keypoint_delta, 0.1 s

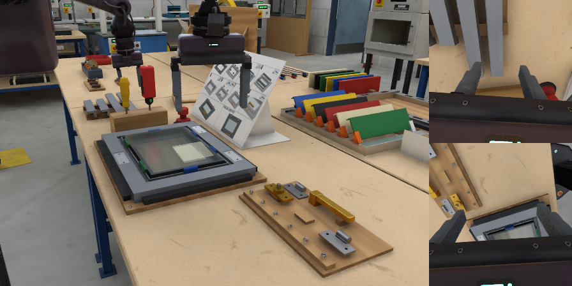R -6 184 658, 0 100 0, -98 0 -18, 110. L -322 321 1399, 7 100 2, 95 -7 30, 58. Base. Camera 452, 0 37 93, 100 0 0

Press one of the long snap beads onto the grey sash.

R500500500500500501500500501 L451498510499500508502501498 B500500500
